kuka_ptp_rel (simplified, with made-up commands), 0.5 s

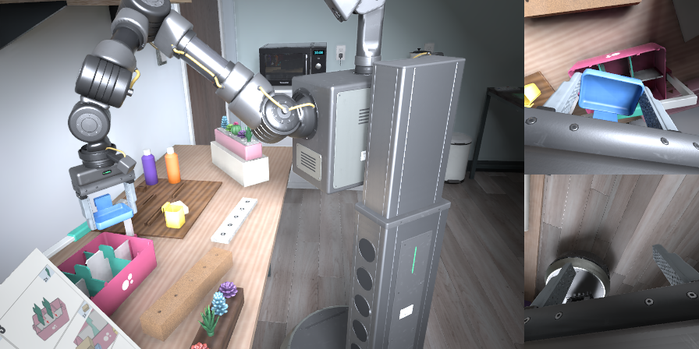R joints 97 53 -110 98 -75 2 134, 505 -417 35, 0 0 -100, 0 -100 0, 110. L joints 149 37 69 117 50 29 114, 51 664 217, 1 -1 -100, -30 95 -1, 79. Torso joints 634. Camera -721 677 604, 83 -39 -40, -44 -90 -4

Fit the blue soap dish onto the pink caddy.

R: PTP_REL {A1 0.02, A2 0.03, A3 0.00, A4 -0.07, A5 -0.01, A6 0.06, A7 -0.10}
L: PTP_REL {A1 3.24, A2 16.43, A3 -3.37, A4 -6.08, A5 0.34, A6 -9.25, A7 14.70}
L: GRIP(76.8)
